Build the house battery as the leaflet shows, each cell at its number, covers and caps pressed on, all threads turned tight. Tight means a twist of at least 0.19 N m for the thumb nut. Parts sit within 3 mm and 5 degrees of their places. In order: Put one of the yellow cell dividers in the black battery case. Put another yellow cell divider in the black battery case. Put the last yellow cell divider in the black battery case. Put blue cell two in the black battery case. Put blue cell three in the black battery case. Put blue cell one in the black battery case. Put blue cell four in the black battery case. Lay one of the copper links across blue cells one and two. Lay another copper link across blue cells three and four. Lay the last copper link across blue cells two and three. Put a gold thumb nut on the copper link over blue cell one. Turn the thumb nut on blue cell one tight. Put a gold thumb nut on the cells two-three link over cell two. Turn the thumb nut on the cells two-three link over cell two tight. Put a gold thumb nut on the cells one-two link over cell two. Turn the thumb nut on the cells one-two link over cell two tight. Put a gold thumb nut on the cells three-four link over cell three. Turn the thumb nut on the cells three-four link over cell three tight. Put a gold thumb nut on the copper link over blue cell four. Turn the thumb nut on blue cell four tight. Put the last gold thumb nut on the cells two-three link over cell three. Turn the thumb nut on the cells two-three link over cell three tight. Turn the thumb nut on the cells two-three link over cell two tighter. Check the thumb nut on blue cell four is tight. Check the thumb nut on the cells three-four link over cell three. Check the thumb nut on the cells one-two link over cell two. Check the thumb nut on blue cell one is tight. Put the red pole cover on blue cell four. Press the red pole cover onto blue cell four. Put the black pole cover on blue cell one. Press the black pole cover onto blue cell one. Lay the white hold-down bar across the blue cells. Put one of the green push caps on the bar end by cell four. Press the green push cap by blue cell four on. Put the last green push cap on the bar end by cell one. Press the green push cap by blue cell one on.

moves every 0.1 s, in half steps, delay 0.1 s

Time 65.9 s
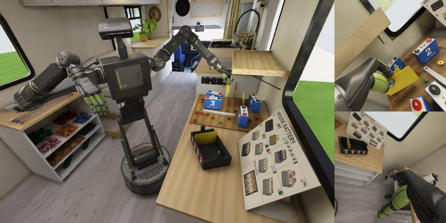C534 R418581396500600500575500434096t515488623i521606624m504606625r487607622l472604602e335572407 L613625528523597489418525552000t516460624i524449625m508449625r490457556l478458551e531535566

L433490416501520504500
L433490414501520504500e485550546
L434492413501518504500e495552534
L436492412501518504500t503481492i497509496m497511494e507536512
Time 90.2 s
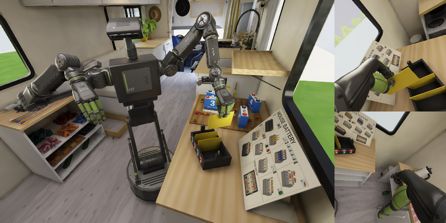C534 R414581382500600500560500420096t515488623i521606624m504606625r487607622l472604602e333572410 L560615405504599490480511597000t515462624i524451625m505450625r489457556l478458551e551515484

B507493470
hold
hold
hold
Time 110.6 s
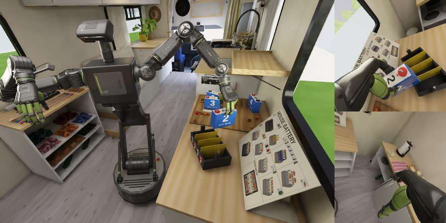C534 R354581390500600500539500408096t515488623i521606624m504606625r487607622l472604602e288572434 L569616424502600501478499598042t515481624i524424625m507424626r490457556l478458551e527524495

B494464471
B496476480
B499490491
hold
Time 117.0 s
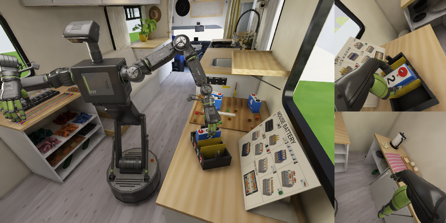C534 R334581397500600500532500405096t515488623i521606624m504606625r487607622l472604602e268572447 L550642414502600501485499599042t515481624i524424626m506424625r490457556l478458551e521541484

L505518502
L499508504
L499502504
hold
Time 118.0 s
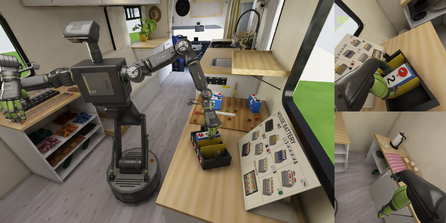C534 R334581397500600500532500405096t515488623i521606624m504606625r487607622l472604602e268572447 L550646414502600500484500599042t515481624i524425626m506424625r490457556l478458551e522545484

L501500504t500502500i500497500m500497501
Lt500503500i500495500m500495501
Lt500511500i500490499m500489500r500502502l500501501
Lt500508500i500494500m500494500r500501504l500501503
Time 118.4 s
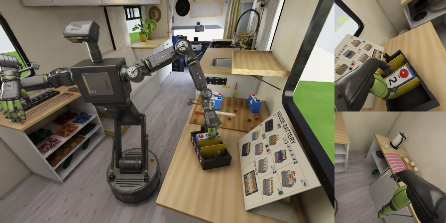C534 R334581397500600500532500405096t515488623i521606624m504606625r487607622l472604602e268572447 L550646414502600500484500599048t515484624i524421626m506421626r490457556l478458551e522545484

Ll500501504
Lt500501500r500501506l501502506
Lr500501505
Lt500499500r500501505l501501504
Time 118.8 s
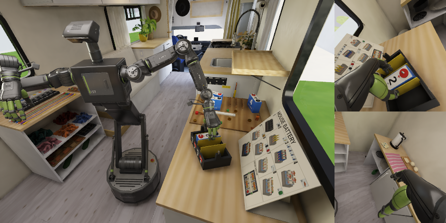C534 R334581397500600500532500405096t515488623i521606624m504606625r487607622l472604602e268572447 L550646414502600500484500599060t515491624i524416626m506416626r490459562l478461556e522545484

Lr500500502
Lr500500501
L503498503r500500501
L503492503
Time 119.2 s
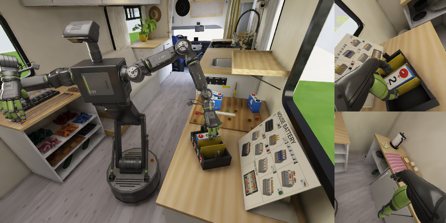C534 R334581397500600500532500405096t515488623i521606624m504606625r487607622l472604602e268572447 L550646414502600500484500599059t515490624i524416626m506416626r490460565l479461559e522545484

L501470502
L501438502
L501438502
L501468502
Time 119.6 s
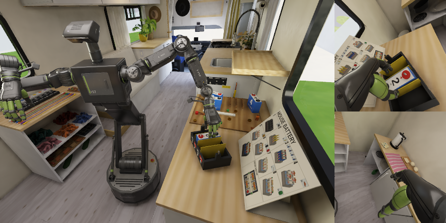C534 R334581397500600500532500405096t515488623i521606624m504606625r487607622l472604602e268572447 L550639414502600500484500599059t515490624i524416626m506416626r490460566l479461559e520539484

hold
hold
hold
L503500503
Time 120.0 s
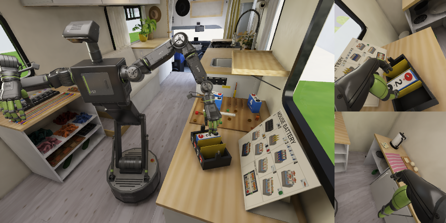C534 R334581397500600500532500405096t515488623i521606624m504606625r487607622l472604602e268572447 L550635413501600500484500599059t515490624i524416626m506416626r490460566l479461559e518536484

L502500506500502500500i500499500
L505500513500510500500t500494500i499502500m500503500r500500499
L510500522500520500500t500499500m500501500r499500500e506518521
R503498503 L514502533500530500500t500493499i499503499m500504499r500500499
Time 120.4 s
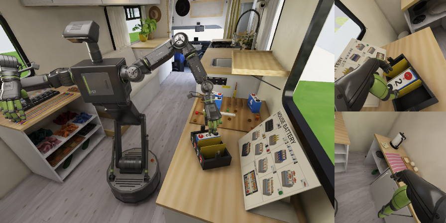C534 R334581397500600500532500405096t515488623i521606624m504606625r487607622l472604602e268572447 L550635414502600501488500599058t515489624i524416626m506417626r490460566l479461559e518537486

L516502539500534500500t500502500i500500499m500500499r500500501
L514502539501536502500m500499500
L514502539501538502500
L514502539500538500500
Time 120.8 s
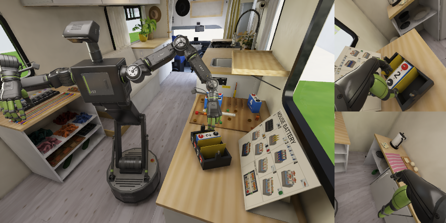C534 R334581397500600500532500405096t515488623i521606624m504606625r487607622l472604602e268572447 L553635422502600501512499599054t515487624i523418625m506418625r490460566l479461559e520542492

L515502541500538500500
L515502541500538500500
L516502539502538499500
L514502539502538499500r500500499
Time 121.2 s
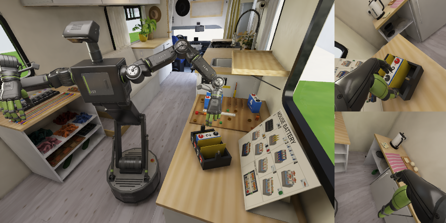C534 R334581397500600500532500405096t515488623i521606624m504606625r487607622l472604602e268572447 L556636432502600500543499590056t515489624i523417625m506418625r490460567l479461559e522548493

L515502541501538502500
L515502541501538502500
L517502541500538500500
L514504539500538500500
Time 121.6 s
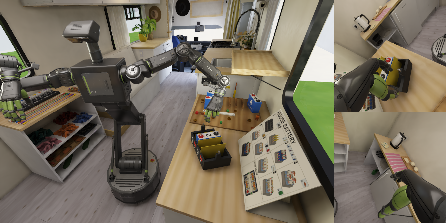C534 R334581397500600500532500405096t515488623i521606624m504606625r487607622l472604602e268572447 L559636440501600501567499574056t515489624i523417625m506418625r490460566l479461559e524553491

L514502539502538499500
L514502539502538499500
L516502539501538502500
L516504539501538502500
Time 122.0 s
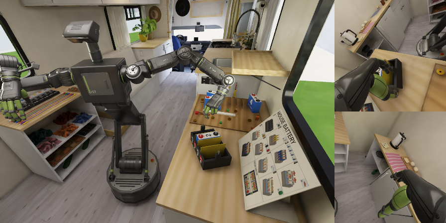C534 R334581397500600500532500405096t515488623i521606624m504606625r487607622l472604602e268572447 L561636449502600501586498552056t515489624i523417625m506418625r490460566l479461559e525556487

L515504541502538499500
L515502541502538499500
L514502539500538500500
L514502539500536500500
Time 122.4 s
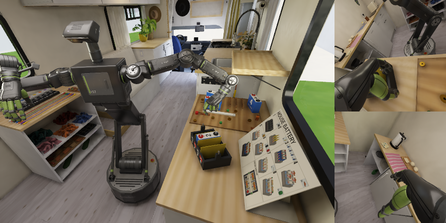C534 R334581397500600500532500405096t515488623i521606624m504606625r487607622l472604602e268572447 L564636456501600501596498528056t515489624i523417625m506418625r490460566l479461559e526559485

L514502539500536500500
L516502539502538499500
L517504541503538501500
L515504541501538502500
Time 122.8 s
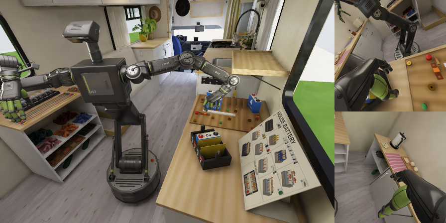C534 R334581397500600500532500405096t515488623i521606624m504606625r487607622l472604602e268572447 L566636464502600501600498500056t515489624i523417625m506418625r490460566l479461559e527561482

L515504541500538500500
L514502539500538500500
L514502539500538500500
L515502541502538499500
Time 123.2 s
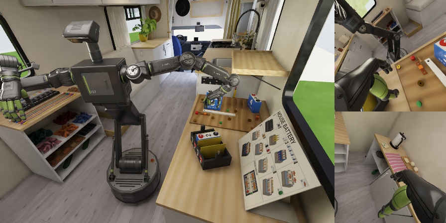C534 R334581397500600500532500405096t515488623i521606624m504606625r487607622l472604602e268572447 L569637473501600501596499472056t515489624i523417625m506418625r490460566l479461559e527561481

L516502539502538499500
L516502539500538500500e497490514
L515502541500538500500
L515502541500538500500
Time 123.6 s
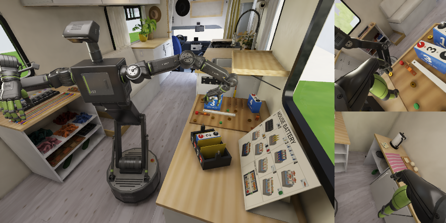C534 R334581397500600500532500405096t515488623i521606624m504606625r487607622l472604602e268572447 L572637482501600501582500442056t515489624i523417625m506418625r490460566l479461559e526558484

L514504539500538500500
L514504539500538500500
L514502539500538500500
L517502541500538500500
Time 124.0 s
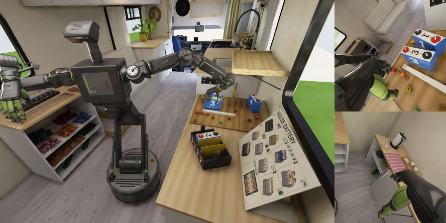C534 R334581397500600500532500405096t515488623i521606624m504606625r487607622l472604602e268572447 L575637491501600501561500421056t515489624i523417625m506418625r490460566l479461559e525554487

L517502541500536500500
L514502539502536499500
L514502539502538499500
L514502539500538500500
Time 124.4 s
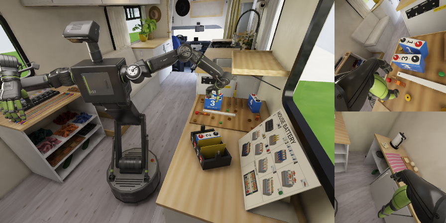C534 R334581397500600500532500405096t515488623i521606624m504606625r487607622l472604602e268572447 L577637498501600501540501408056t515489624i523417625m506418625r490460566l479461559e523551490

L515502541500538500500
L515504541500538500500e487484528
L516504539500538500500
L516502539500536500500
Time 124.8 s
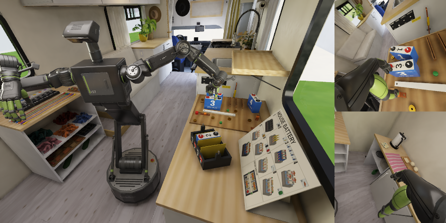C534 R334581397500600500532500405096t515488623i521606624m504606625r487607622l472604602e268572447 L580637508501600501508501400056t515489624i523417625m506418625r490460566l479461559e520546496

L514502539500536500500
L515502541500538500500
L515502541500538500500
L512502534500532500500
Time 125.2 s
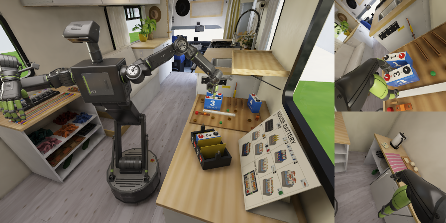C534 R334581397500600500532500405096t515488623i521606624m504606625r487607622l472604602e268572447 L583637516501600501480501402056t515489624i523417625m506418625r490460566l479461559e517543502

L510502526500524500500
L508502516500512500500
L504502505500504500500
L503502501
